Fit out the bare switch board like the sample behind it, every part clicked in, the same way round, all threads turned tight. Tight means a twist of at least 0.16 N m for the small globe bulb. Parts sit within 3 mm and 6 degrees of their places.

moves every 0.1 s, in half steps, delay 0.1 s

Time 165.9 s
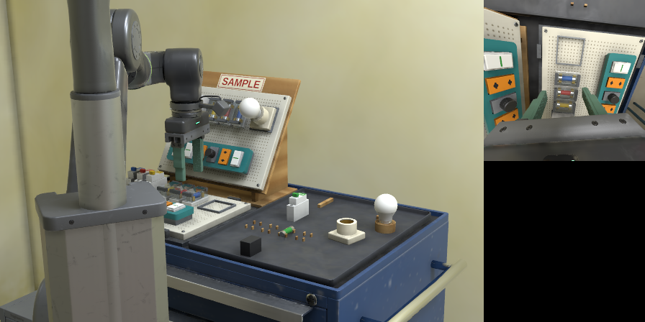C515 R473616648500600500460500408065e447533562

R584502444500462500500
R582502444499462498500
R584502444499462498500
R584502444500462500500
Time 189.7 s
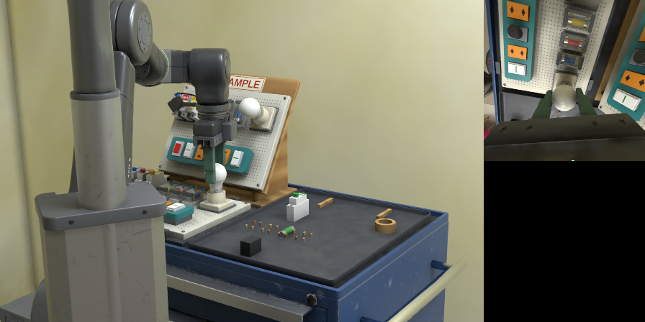C515 R485615637500600500544499590042e451530555

R499502498500610500500
R499502498500610500500
R499502498500608500500
R499502496500608500500
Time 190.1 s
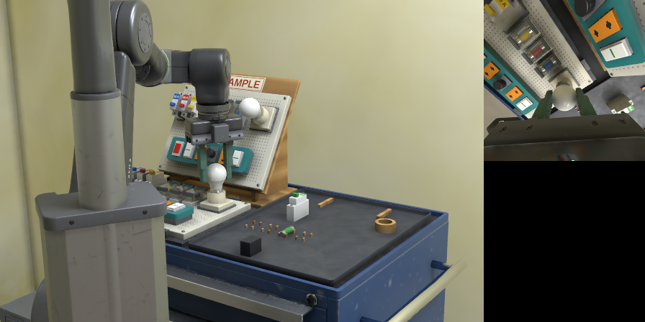C515 R485615638500600500596500528042e451530556

R499502496502608499500
R499502496500608500500
R499502496500608500500
R499502496500608500500
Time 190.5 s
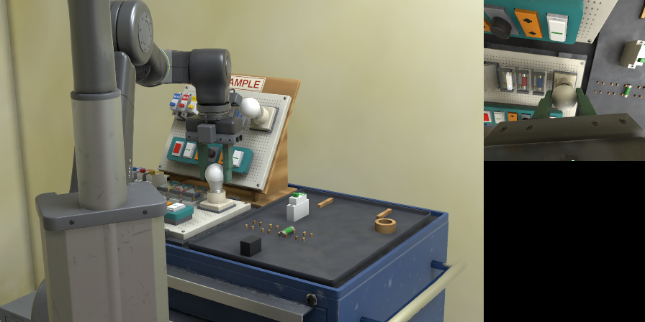C515 R485615638500600500586500449042e451530556

R499502496500608500500
R498502499502608499500
R498502499502608499500
R498502499501608502500
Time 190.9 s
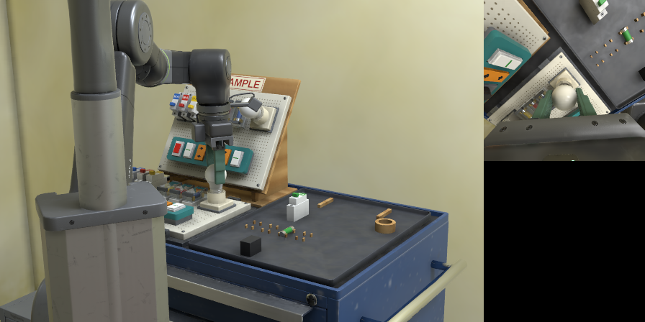C515 R485615637501600500521500402042e451530555

R498502499501610502500
R498502499502610499500
R498502499502608499500
R498502499502608499500
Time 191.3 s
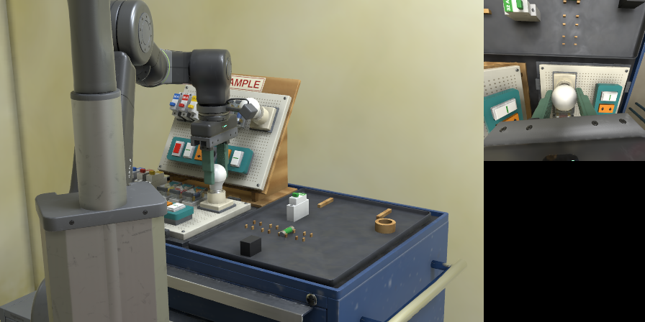C515 R485616637500600500442500418042e451530555

R498502499502608499500
R498502501502600499500
R498500501500562500500
R500500500500522500500
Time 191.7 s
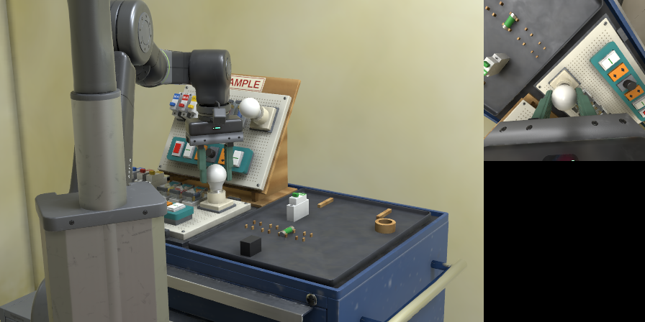C515 R485616637500600500402500479042e451530555

hold
hold
R498500501502500499506
hold
hold
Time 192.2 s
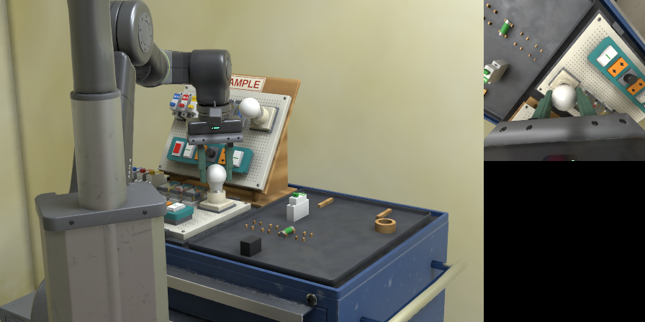C515 R485616637500600500401500484042e451530555

hold
R499500498
hold
R499498496500476500500
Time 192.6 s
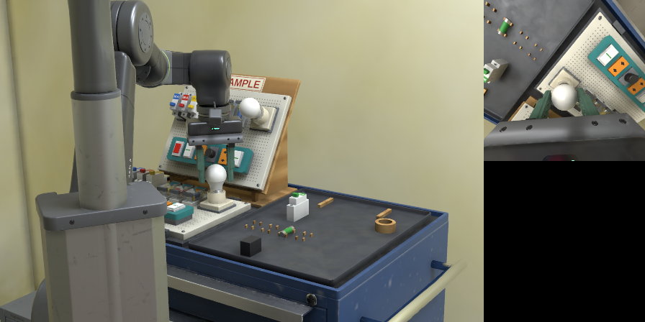C515 R485616638500600500401500484048e451530556

R498498499500432500500
R498498499500402500500
R499496496500394500500
R499496496500394500500
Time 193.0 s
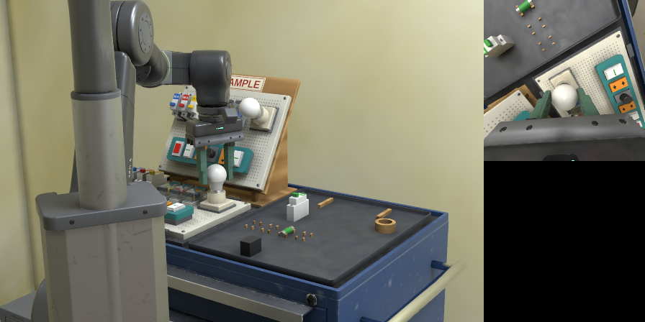C515 R485616638500600500418500443048e451530556

R499498498500392500500
R498498499500392500500
R497498497500394500500
R499498496500394500500
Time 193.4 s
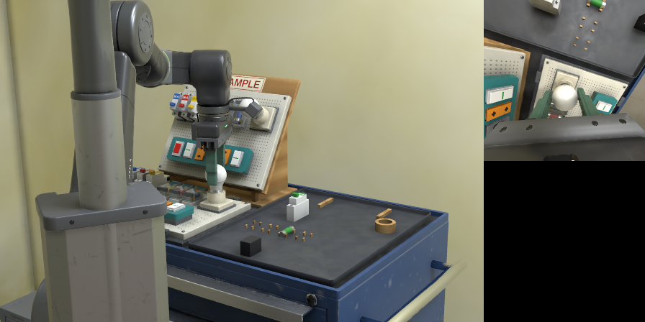C515 R485616638500600500487500401048e451530556

R499498498500392500500
R499498498500392500500
R499498496500394500500
R499498496500394500500
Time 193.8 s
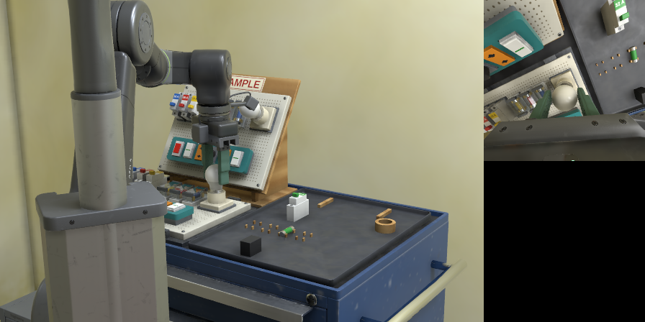C515 R485616638500600500564500423048e451530556

R497498497500392500500
R498498499499392498500
R499498498499394498500
R499498498500394500500
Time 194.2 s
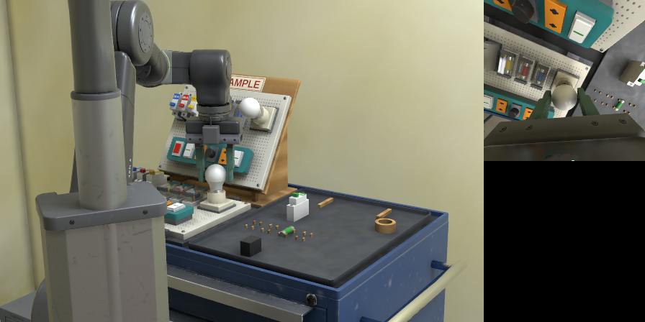C515 R485616638500600500600500495048e451530556

R499498496500392500500
R499498496500392500500
R499498498500394500500
R499498498500394500500
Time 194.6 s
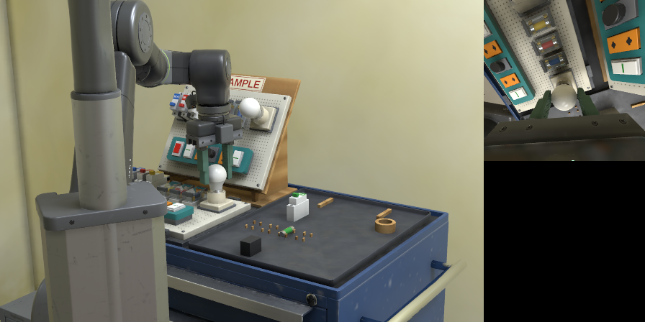C515 R485616637500600500572500570048e451530555

R497498497500392500500
R497498497500392500500
R499498498500394500500
R499498498500418500500
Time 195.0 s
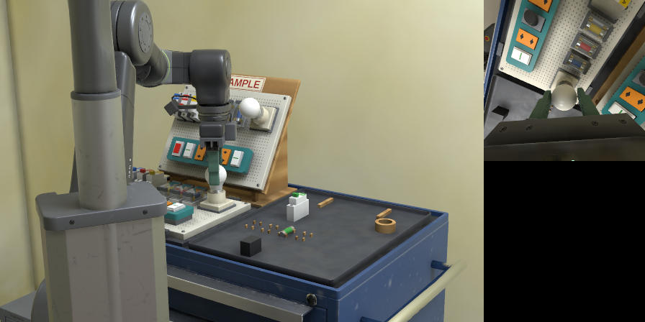C515 R485616637500600500497500600048e451530556

R499498496502462499500
hold
R498498499500500500500
R498498499
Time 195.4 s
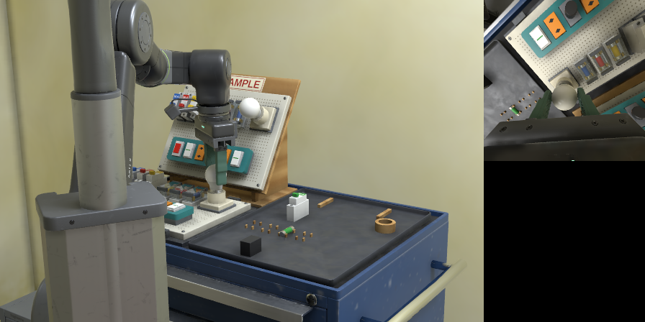C515 R485616637500600500461500592048e451530555

hold
R499498496500500500497
R499498498500500500496
R499498498
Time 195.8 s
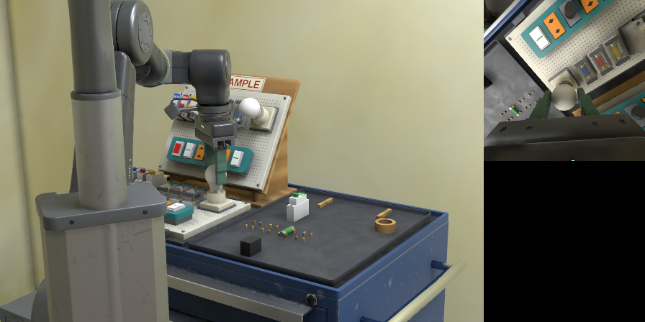C515 R485616637500600500461500592048e451530555

R499498496500500500497
hold
R498498499502500499497
hold
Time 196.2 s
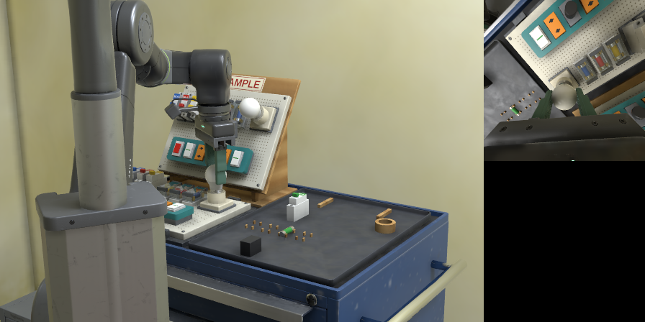C515 R485616637500600500461500592042e451530555

R498498499500500500500
R498498499500500500496
R498500499500500500508
R498502499500524500500
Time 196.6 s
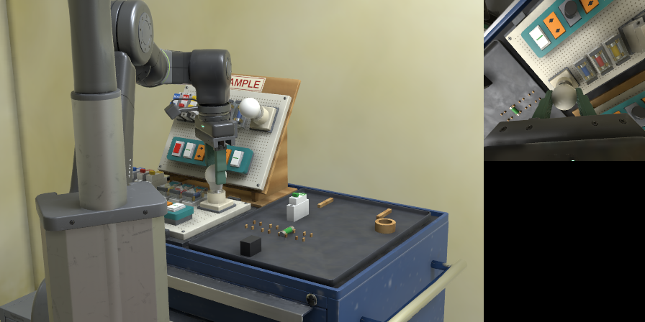C515 R485616638500600500461500592042e451530555

R498502499500568500500
R498502499500598500500
R498502499502608499500
R498502499502608499500
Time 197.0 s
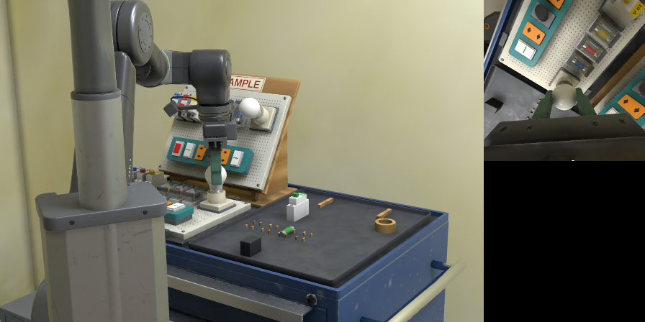C515 R485616637500600500504500600042e451530556

R498502499500608500500
R498502499500608500500
R498502499502608499500
R498502501502608499500
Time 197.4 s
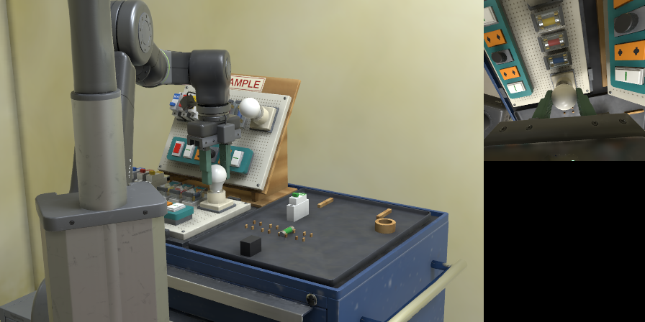C515 R485616637501600500576500565042e451530556

R498502501501608502500
R498502501502610501500
R498502501502610499500
R498502501500608500500
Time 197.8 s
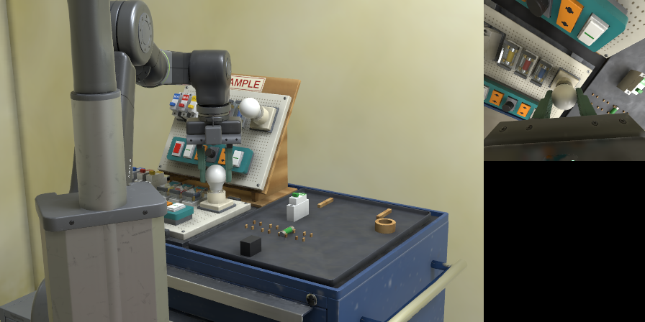C515 R485616637500600500599500488042e451530556

R498502501500608500500
R500502500502608499500
R500502500502608499500
R500502500502608499500
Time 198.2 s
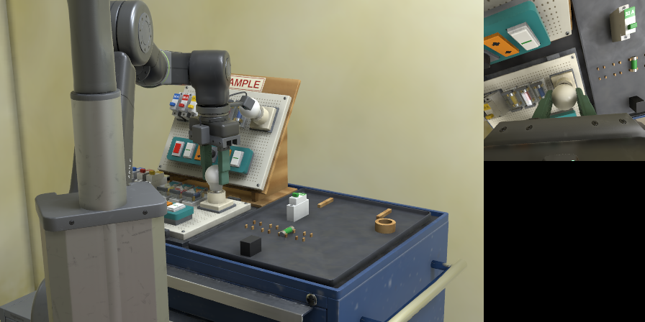C515 R485616637500600500559500419042e451530556

R500502500502608499500
R499502498502610501500
R499502498502610501500
R499502498500608500500
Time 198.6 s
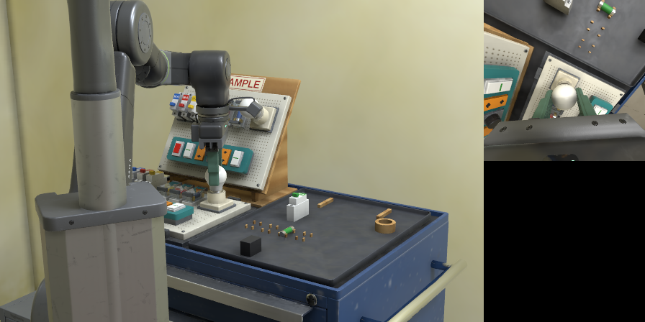C515 R485616637500600500480500402042e451530556

R499502498500608500500
R499502498502608499500
R499502498502608499500
R499502498500584500500
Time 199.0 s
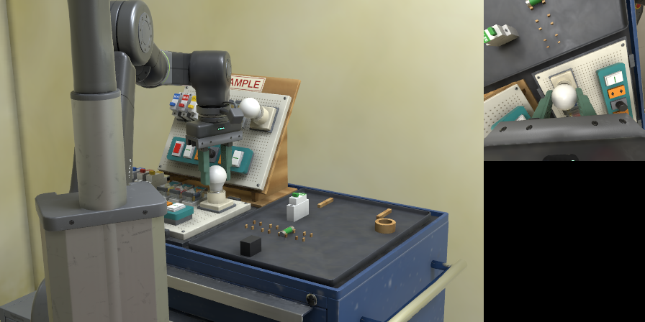C515 R485616638500600500415500448042e451530556

R499500498500540500500
hold
hold
R499500498500502500510
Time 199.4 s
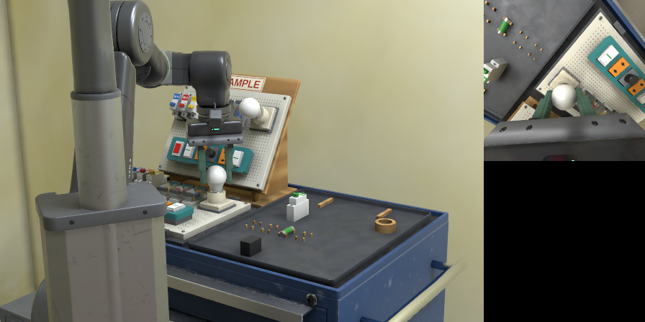C515 R485616638500600500401500483042e451530556

R499500498500502500506
hold
hold
R497498497502492499500
